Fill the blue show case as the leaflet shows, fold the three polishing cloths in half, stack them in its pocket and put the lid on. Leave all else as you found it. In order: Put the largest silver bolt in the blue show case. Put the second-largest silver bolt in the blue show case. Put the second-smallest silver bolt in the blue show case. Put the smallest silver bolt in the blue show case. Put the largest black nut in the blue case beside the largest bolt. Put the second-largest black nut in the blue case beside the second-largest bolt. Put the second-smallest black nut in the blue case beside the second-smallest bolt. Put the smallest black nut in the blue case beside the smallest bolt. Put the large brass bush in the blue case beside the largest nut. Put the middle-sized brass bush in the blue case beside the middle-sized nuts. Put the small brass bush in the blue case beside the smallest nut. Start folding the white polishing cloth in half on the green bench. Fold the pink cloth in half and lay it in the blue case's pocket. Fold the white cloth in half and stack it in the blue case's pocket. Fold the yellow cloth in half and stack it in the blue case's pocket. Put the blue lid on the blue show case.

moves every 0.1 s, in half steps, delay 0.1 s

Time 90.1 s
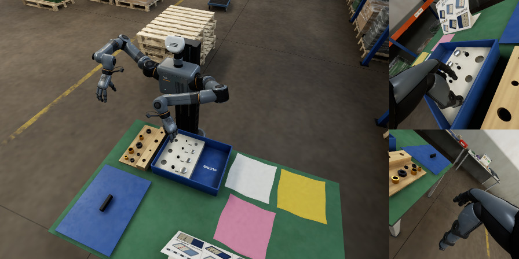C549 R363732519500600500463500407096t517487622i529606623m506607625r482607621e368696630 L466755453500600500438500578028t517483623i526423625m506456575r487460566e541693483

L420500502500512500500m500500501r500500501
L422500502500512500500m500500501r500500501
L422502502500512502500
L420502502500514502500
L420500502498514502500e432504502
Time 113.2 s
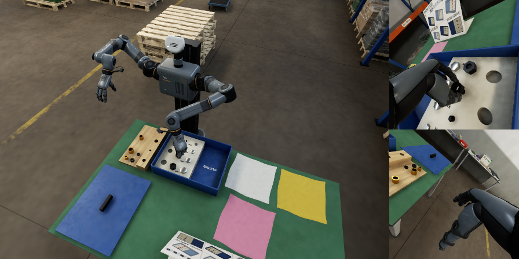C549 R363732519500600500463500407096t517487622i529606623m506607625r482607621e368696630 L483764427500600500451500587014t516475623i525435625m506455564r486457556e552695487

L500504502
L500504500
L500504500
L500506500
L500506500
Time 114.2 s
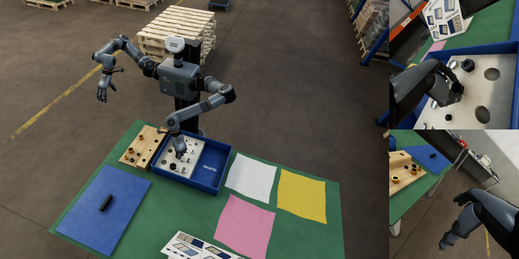C549 R363732519500600500463500407096t517487622i529606623m506607625r482607621e368696630 L482767427500600500451500587014t516475623i525435625m506455564r486457556e551696486

L502504500t505484496
L502504500
L500504500
L500504500
hold
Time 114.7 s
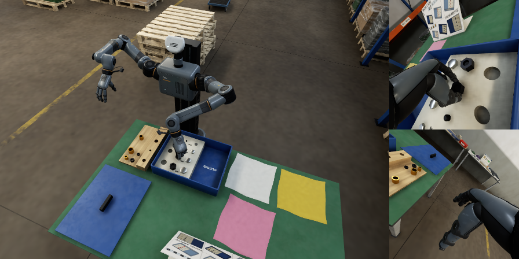C549 R363732519500600500463500407096t517487622i529606623m506607625r482607621e368696630 L482768427500600500451500587014t517475623i525435625m506455564r486457556e551696486

L500500502
hold
hold
hold
Lt501492499i499509498
Lt500499500i500501500
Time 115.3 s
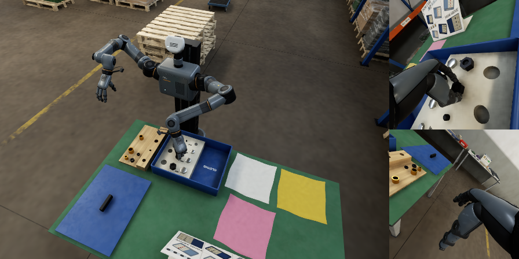C549 R363732519500600500463500407096t517487622i529606623m506607625r482607621e368696630 L482768427500600500451500587014t517475623i525435625m506455564r486457556e551696486

Lt500501500i500499500
Lt500501500i500498500
Lt500502500i500498500
Lt500502500i500498500
Lt500504500i500495500m500501504r500501504
Lt500502500m500500506r500502506
Lm500500506r500502507
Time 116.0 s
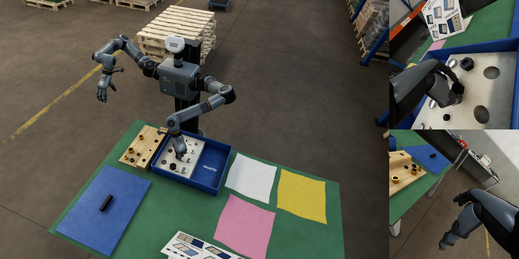C549 R363732519500600500463500407096t517487622i529606623m506607625r482607621e368696630 L482768427500600500451500587021t517480624i526429625m506456566r487458559e551696486

Lt500499500m500500506r500501505
Lm500501505r500500504
hold
Lm500500502
Lr500500501
hold
L500496500
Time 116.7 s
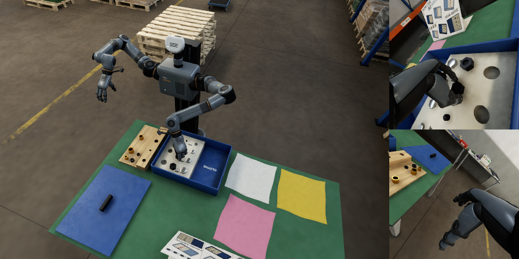C549 R363732519500600500463500407096t517487622i529606623m506607625r482607621e368696630 L482768427500600500451500587021t517479624i526427625m506456575r487460566e551696486

L500486500
L500474500
L500466500e502484508
L496462500e498482506
L486456500e494482504
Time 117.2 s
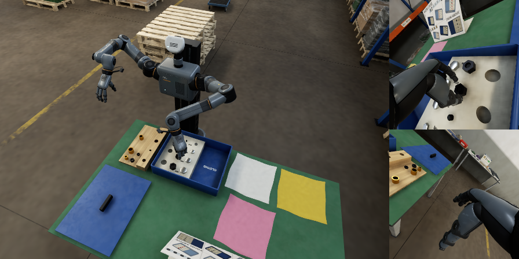C549 R363732519500600500463500407096t517487622i529606623m506607625r482607621e368696630 L482763427500600500451500587021t517479624i526427625m506456575r487460567e552694487

L468460498502504500500
L446476496502506500500
L430488496500506500500
L422496496500506500500
L418500498500508500500
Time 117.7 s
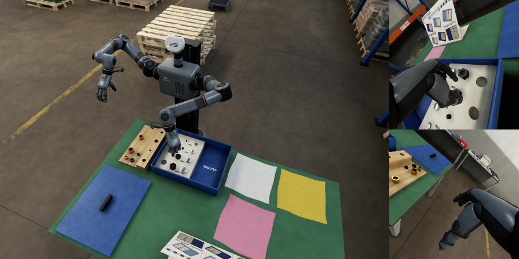C549 R363732519500600500463500407096t517487622i529606623m506607625r482607621e368696630 L471755427500600501454499589021t517479624i526427625m506456575r487460567e544691484

L418500498498508500500e432498486
L418498496498508502500e430498490
L418498496500508502500
L418500498500508500500
L418500496498508500500
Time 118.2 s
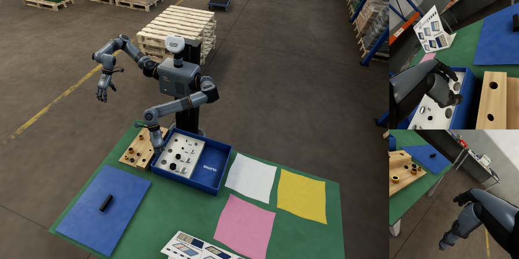C549 R363732519500600500463500407096t517487622i529606623m506607625r482607621e368696630 L448755426500600501461499592021t517479624i526427625m506456575r487460567e524692480

L420500496498508500500
L420500498500508502500e428512506
L420500498500508502500e426514510
L420500496498508502500e424520512
L428512498498506500500e432524516
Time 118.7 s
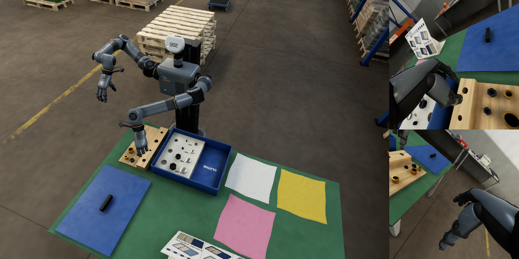C549 R363732519500600500463500407096t517487622i529606623m506607625r482607621e368696630 L426755425500600501468499595021t517479624i526427625m506456575r487460567e503696481

L444528500498506500500
L462542500
L480546500
L492544502500500502500
L496536502
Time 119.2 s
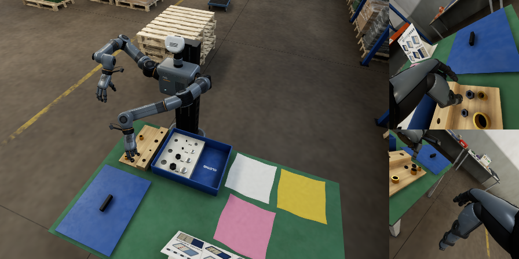C549 R363732519500600500463500407096t517487622i529606623m506607625r482607621e368696630 L412763425500600501471499596021t517479624i526427625m506456575r487460567e490704484

L496528502
L496520502
L498512502
hold
hold
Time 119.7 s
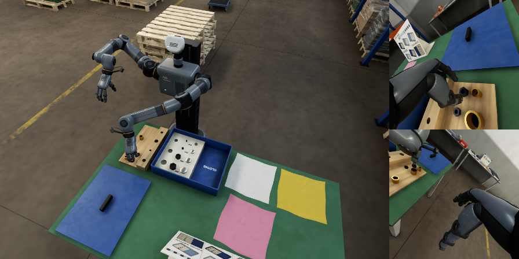C549 R363732519500600500463500407096t517487622i529606623m506607625r482607621e368696630 L411771425500600501471499596021t517479624i526427625m506456575r487460567e489708483

L500504500
L500510500
L500512500
L500514500498500498500
L502516500
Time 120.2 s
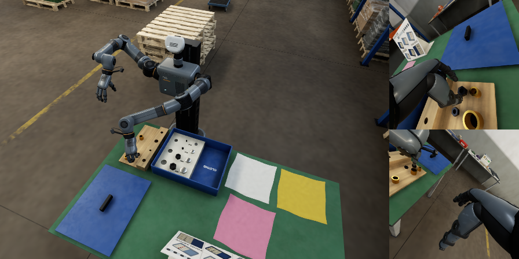C549 R363732519500600500463500407096t517487622i529606623m506607625r482607621e368696630 L411773425500600501471499596021t517479624i526427625m506456575r487460567e488709483

L502516502500500500500
L500516500e496500502
L500516500e496502502
L500514500
L500512500
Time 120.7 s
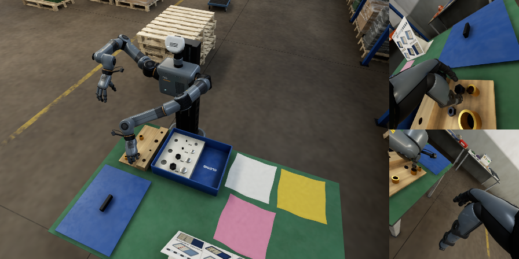C549 R363732519500600500463500407096t517487622i529606623m506607625r482607621e368696630 L411777425500600500471500596021t517479624i526427625m506456575r487460567e488710483

L500510500
hold
L500502500
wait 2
Lt500495500i499507500
hold
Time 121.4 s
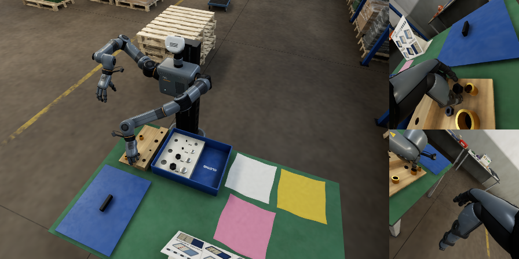C549 R363732519500600500463500407096t517487622i529606623m506607625r482607621e368696630 L411779425500600500471500596021t517479624i526427625m506456575r487460567e487712483

Lt500495500i499508499
Lt500495500i499508499
hold
Lt500499500i500501500
L502502500t501494498i500505498m500500499r500500499
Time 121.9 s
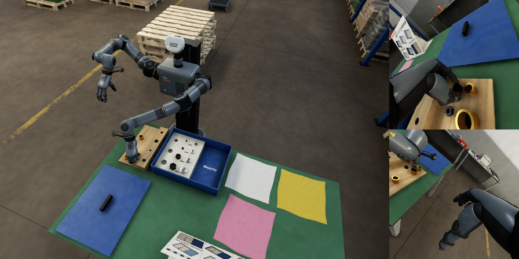C549 R363732519500600500463500407096t517487622i529606623m506607625r482607621e368696630 L411779425500600500471500596011t516474624i525437625m506456575r487460567e487712483

Lt501488497i499511496m500500497r500500497
Lt502486496i499514495
L500500500m500500497r500500497
Lt503486496m500500497r500500497
Li499514495m500500497r500500497
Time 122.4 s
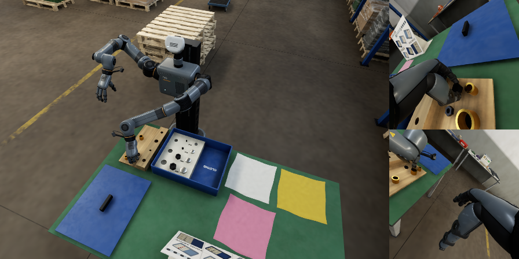C549 R363732519500600500463500407096t517487622i529606623m506607625r482607621e368696630 L411779425500600500471500596009t516472623i525438625m506456572r487460564e487712483

Lm500500497r500500497
hold
Lm500500497r500499497
L500498500
L500496500m500500497r500499498
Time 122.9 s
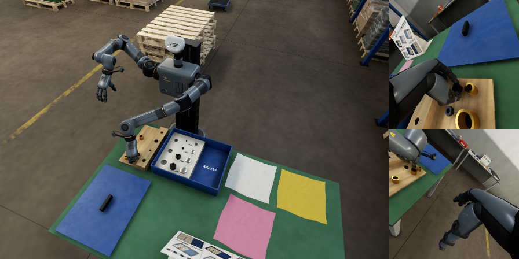C549 R363732519500600500463500407096t517487622i529606623m506607625r482607621e368696630 L411779425500600500471500596009t516472623i525438625m506456566r487459558e487712483

L500490500
L500486500
L500482500m500499499r500499499
L502478500
L502472500
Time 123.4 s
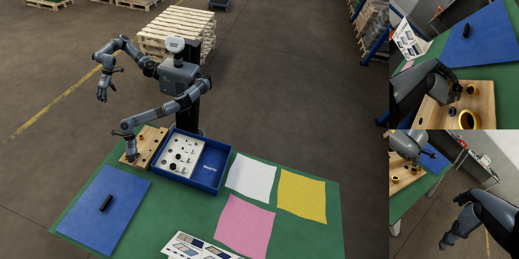C549 R363732519500600500463500407096t517487622i529606623m506607625r482607621e368696630 L411776425500600500471500596009t516472623i525438625m506455564r486458557e488711483

L500466500
L500458500
L500452500
L506446502e508468504
L516440504e518458502
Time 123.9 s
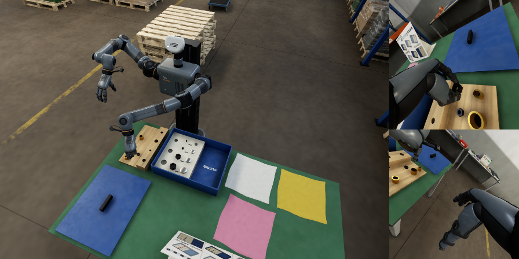C549 R363732519500600500463500407096t517487622i529606623m506607625r482607621e368696630 L411765425500600500471500596009t516472623i525438625m506455564r486457556e489706484

L534448508500496500500
L554464514500494500500
L568478516500494500500
L576492516502494500500
L578500516502494500500
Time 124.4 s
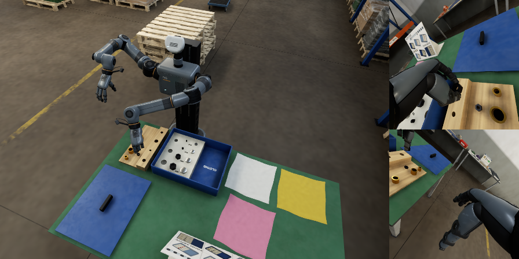C549 R363732519500600500463500407096t517487622i529606623m506607625r482607621e368696630 L424754429500600500468500595009t516472623i525438625m506455564r486457556e501696482

L578502518502494498500
L578500518502494498500e570480502
L576500518500492500500e568480506
L576500518500492500500
L578502518502494498500t505487497
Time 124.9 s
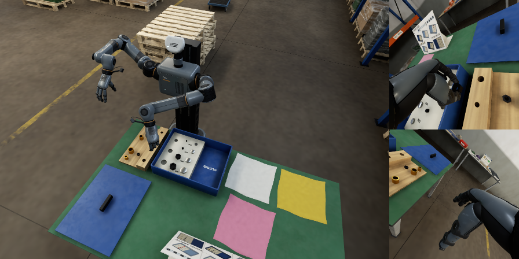C549 R363732519500600500463500407096t517487622i529606623m506607625r482607621e368696630 L445754433499600499462500592009t516472623i525438625m506455564r486457556e522691481

L578502516502494498500
L578502516502492500500
L578500518502494500500
L576500518500494498500e566494524
L576500518500494498500e562494528
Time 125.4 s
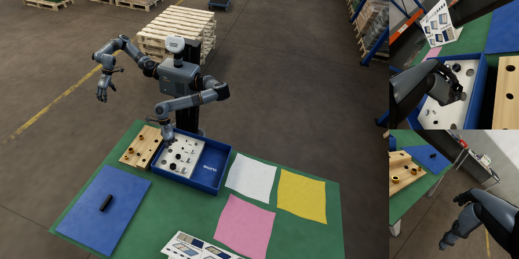C549 R363732519500600500463500407096t517487622i529606623m506607625r482607621e368696630 L467754438499600500457500590010t517472623i525438625m506455564r486457556e542690485

L572500518500494500500t502486496
L568500516502494500500
L562504514502494498500
L548514510500496498500
L532526508
